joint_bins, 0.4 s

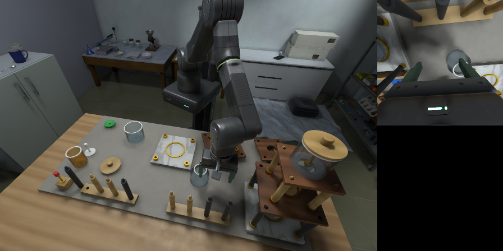R joints -50 57 67 0 56 27, 500 419 101, 0 0 -100, 39 -92 0, 94. Torso joints 473. Base. Camera 837 521 655, -62 -41 -67, -57 82 2

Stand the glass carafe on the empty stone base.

134 119 143 128 122 122 218 128 128 128 128
